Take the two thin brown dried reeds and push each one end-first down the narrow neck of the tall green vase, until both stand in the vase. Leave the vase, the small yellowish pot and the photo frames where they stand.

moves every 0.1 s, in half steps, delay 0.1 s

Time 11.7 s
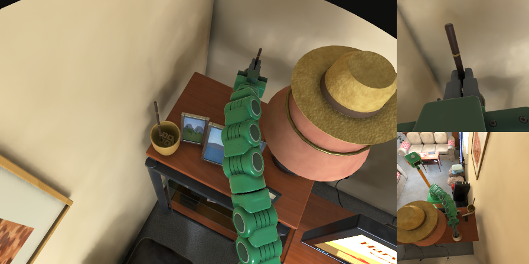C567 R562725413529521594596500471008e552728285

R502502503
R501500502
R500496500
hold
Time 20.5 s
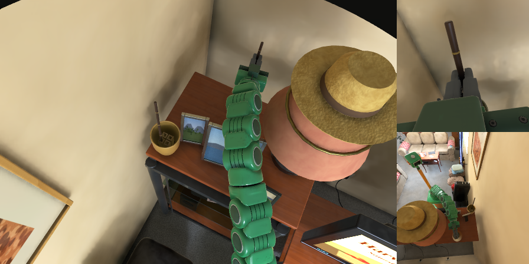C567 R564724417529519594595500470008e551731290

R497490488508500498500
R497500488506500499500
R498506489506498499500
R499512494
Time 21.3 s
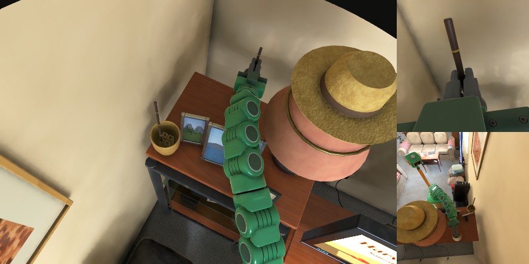C567 R563726414529513595596500471009e554729285

R500508500
R500508500
R501508502
hold
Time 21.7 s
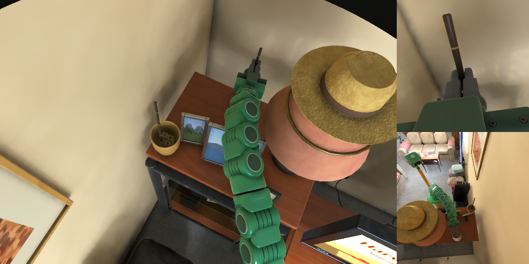C567 R563727414529513595596500471007e554729285

hold
R504506502
R506504506497500502500
R504504507
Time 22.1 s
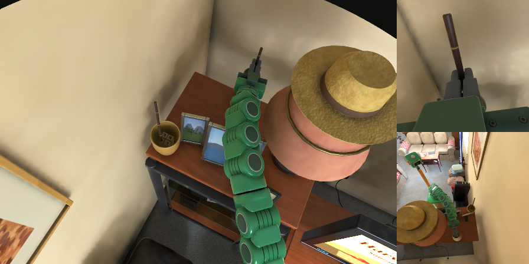C567 R564727415529514595596500471007e555729285

R503502505498500501510
R502502503
hold
hold
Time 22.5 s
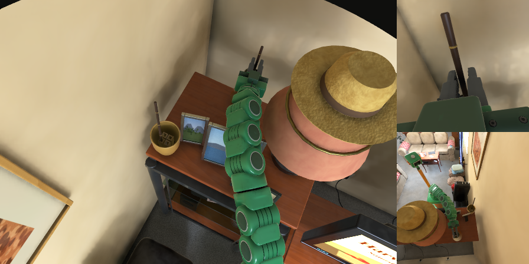C567 R564727416528515595596501471017e555729286

R501496497
R495484484498500501500
R488468468496500500500
R478458450493498500500
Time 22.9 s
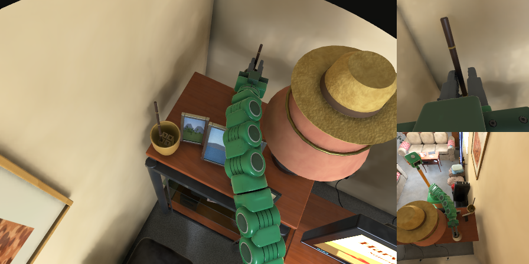C567 R563724412529516594596500471017e554727283

R464452438493494500530
R451454429492492502500
R441460423489490504500
R433464426489486502500
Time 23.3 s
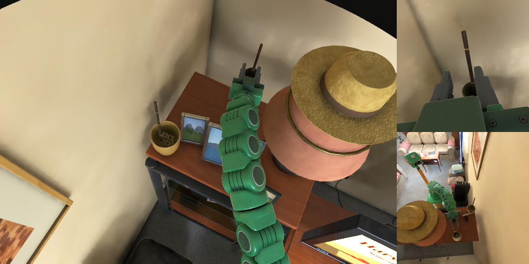C567 R553714396523522595597500477048e553717270

R421472433494480501500
R414478437497476502500
R412478438498474501500
R409486440500474500500
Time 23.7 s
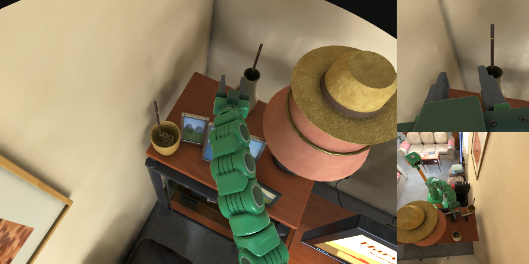C567 R534708382506525597600500494047e553711257

R406494439502474499500
R408504438503472501500
R408512438504472502500
R408520438504474502500e510498462
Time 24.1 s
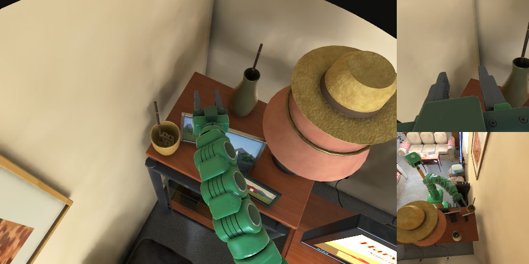C567 R514709368487522597599500513047e553708246

R411518439504474502500
R412526440503474501500
R419522445505476501500
R438520458503480501500
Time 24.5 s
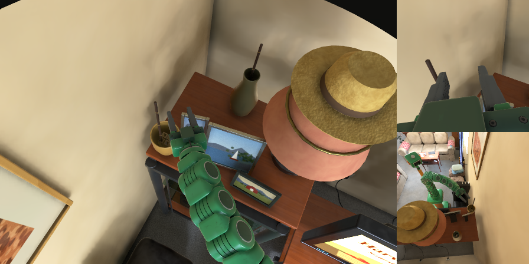C567 R495714355470519594595500530047e552708237

R455510471501486502500
R476504484501492502500
R493502495
hold
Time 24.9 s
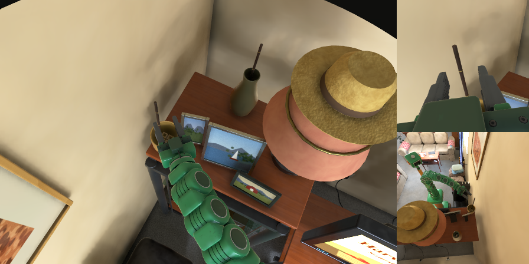C567 R489715351464517592593500536047e552708235

hold
hold
hold
hold
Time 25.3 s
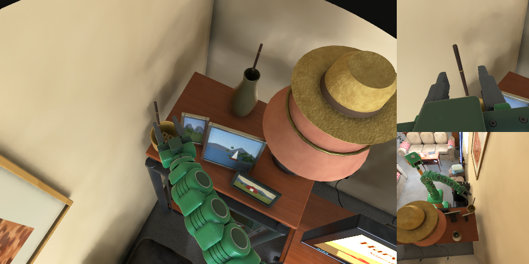C567 R489715351464517592593500537047e552708236

R498502501
hold
R500500500
hold
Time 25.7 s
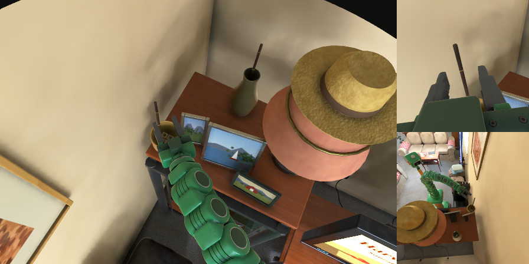C567 R489715351464517592593500537047e552708236

hold
R489500520506496503495
R477502539512494505500
R473506548512494505495
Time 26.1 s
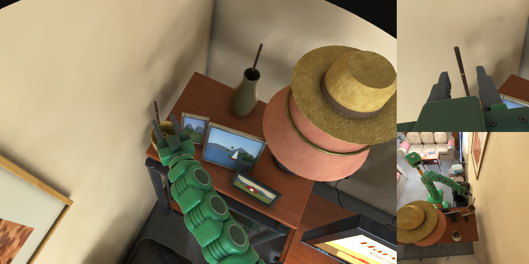C567 R486715356462513592592500538042e549710239

R474504550512492505500
R479506543506496503495
R486502531
R496498516501500502496
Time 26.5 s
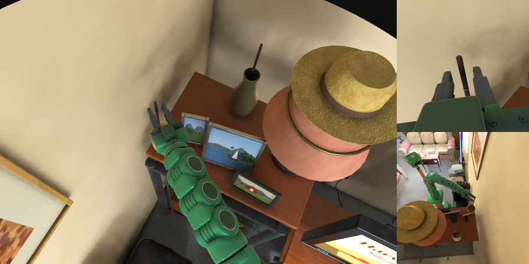C567 R481717364459508591591500541032e544713245

hold
hold
R500498500500500500495
hold
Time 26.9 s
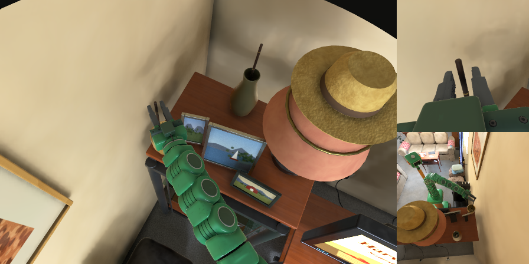C567 R481716365459507591591500541023e544713247

R500500500500500500495
hold
R500500500500500500495
hold
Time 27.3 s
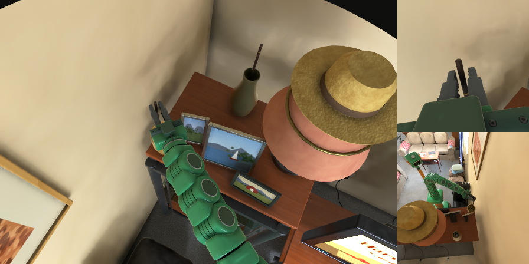C567 R481716365459507591591500541013e544713247

R500500500500500500496
hold
R502498499500500500497
hold
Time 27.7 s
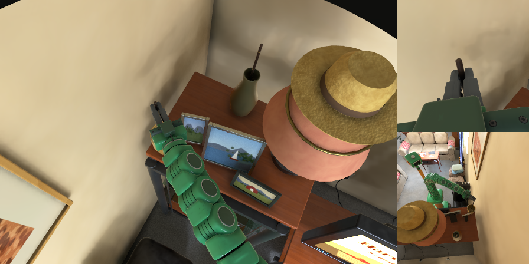C567 R481716365459507591591500541008e544713247

R500500500
hold
hold
hold
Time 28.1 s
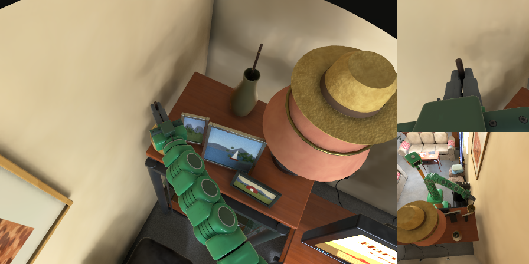C567 R481716365459507591591500541008e544713247

R498474501
R497450499
R496438498
R499432498
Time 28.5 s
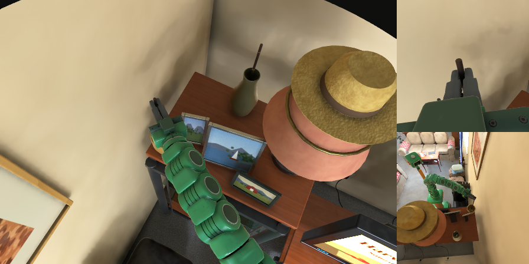C567 R481707365458508591591500542008e547712250

R500426493504504500500
R501418486507508500500
R501408478510512501500
R504396472511514503500
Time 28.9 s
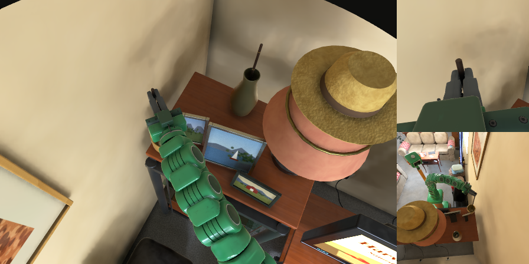C567 R482689363463504593593499537008e543709248

R507394468514516504500
R518392471515520503500
R533396481517524502500
R553406492517530502500
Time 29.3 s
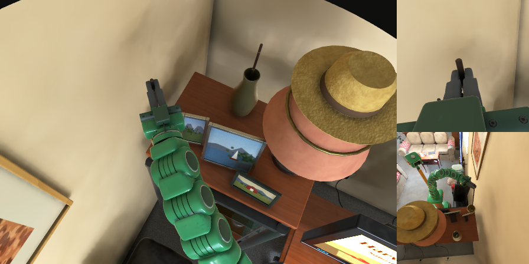C567 R486666356477494597597497523008e534706244

R571432510518534499500
R592458527518536499500
R602482540515534498500
R605498549512532497500
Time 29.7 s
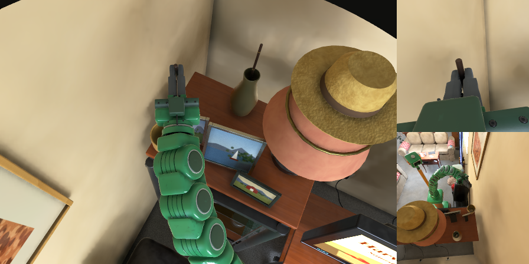C567 R505656361502482598600495497008e531707247

R603504553512528497500
R601506557511526498500
R598506556506522499500
R594508554504518500500
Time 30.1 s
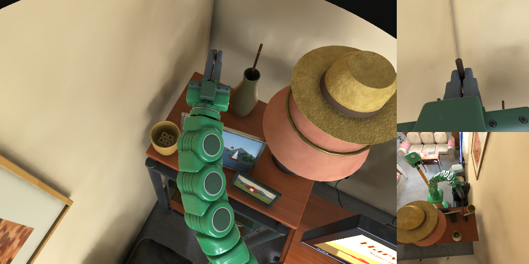C567 R527657373520475595597494478008e535710256

R588510551504514500500
R580508546504510500500
R562506535
R543506526502502499500
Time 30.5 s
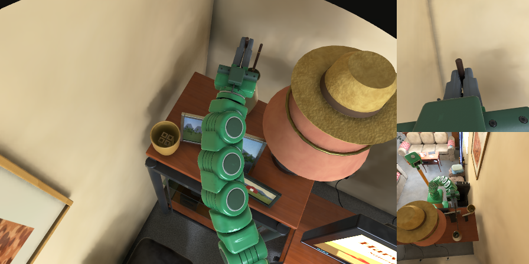C567 R544659383527473592595494470008e542713265

R523504512
R506502503
hold
hold
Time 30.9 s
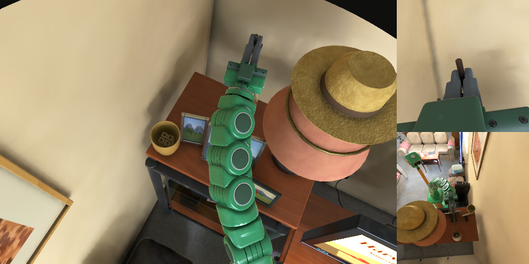C567 R547660384527472592595494470008e544713267

R505512509497500502500
R512524516495500503500
R513532522492500502500
R514534524490500503500
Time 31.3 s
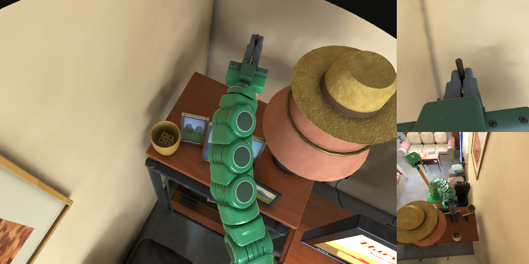C567 R549664387528476593595494470008e545714268

R514540529490500506500
R519546533490500506500
R517550537489500504500
R517550537487500505500
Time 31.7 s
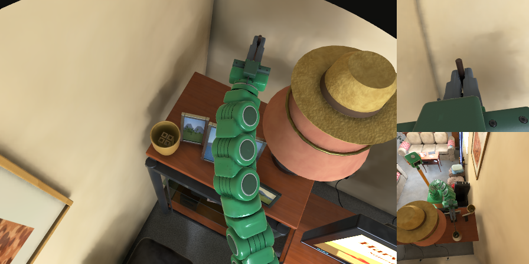C567 R553674394529485595595496470008e546717273

R519550536488500507500
R518544531488500507500
R512540525490500506500e493524527
R512536521490502503500e494522525
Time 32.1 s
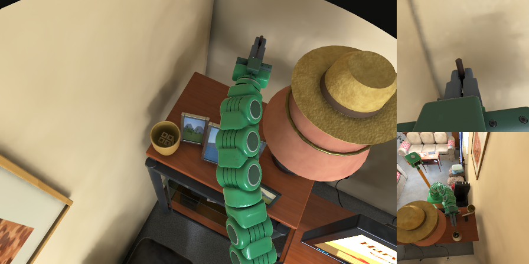C567 R557684402529495596596498471008e546722279

R505524513494502501500
hold
hold
hold
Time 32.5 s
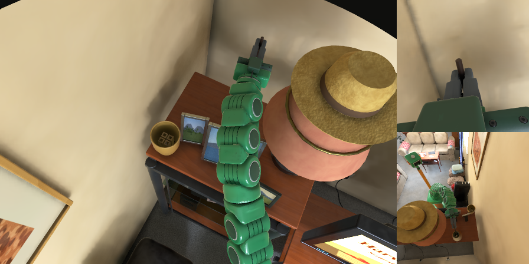C567 R558687403529498596596498470008e546723281

hold
R501500502
R502502503
R503506505498500501500
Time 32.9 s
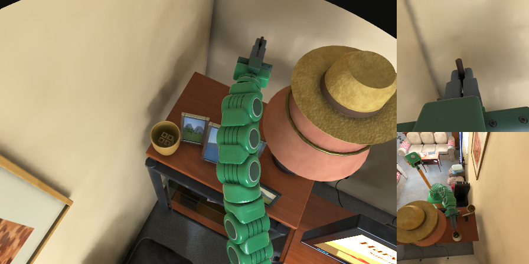C567 R558688404530498596596498470008e546723281

R504508507
R504508507
R504508507498500501500
R501508506
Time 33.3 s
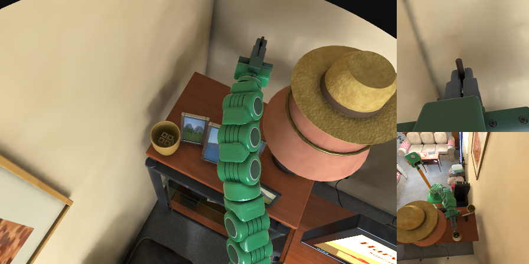C567 R559690405530499596596498470008e546724283

R501508506498500501500
R503508505
R504508507
R503508505498500501500
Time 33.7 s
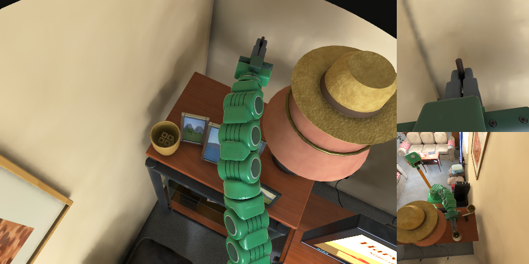C567 R559692407530500596596498470008e546725284

R503508505
R503508505498500501500
R501510506
R502508503498500501500
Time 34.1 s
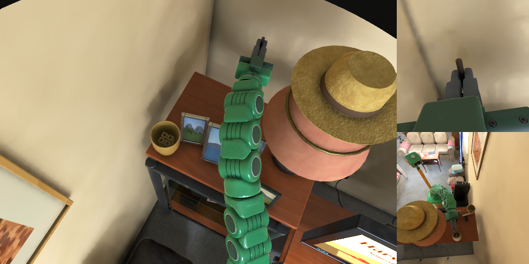C567 R560694408530502596596499470008e546726285

hold
hold
hold
R503516505498500501500
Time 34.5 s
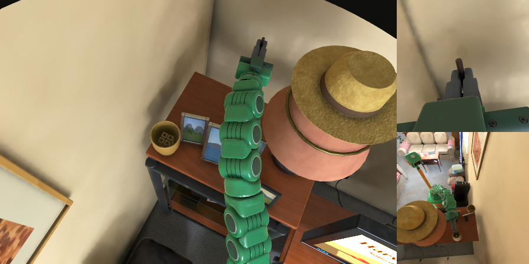C567 R560694408530503596596499470008e546726285

R506536510497500502500
R506546510495500503500
R507548508
R507548505
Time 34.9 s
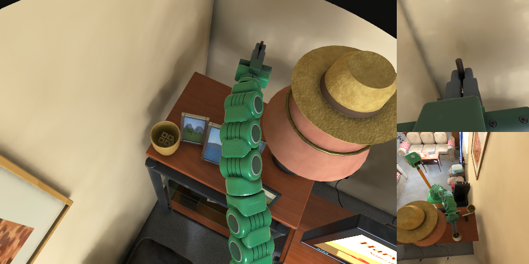C567 R561703410530505595596500470008e549727284

R501550502
R497546499
R499540498
R502530499
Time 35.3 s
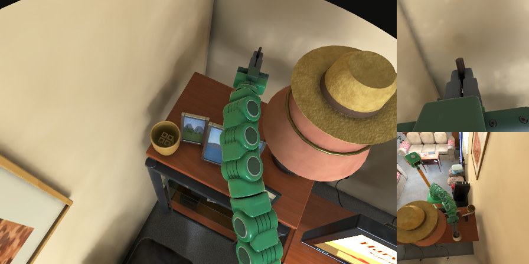C567 R561713410530505595596500470007e553727282

R502524499
R502518499498500501500
R500514500
hold
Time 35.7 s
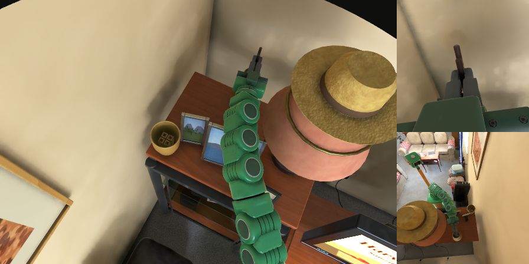C567 R561716410529505595596500471008e554727281

hold
hold
R501508502
R501504502500500500507
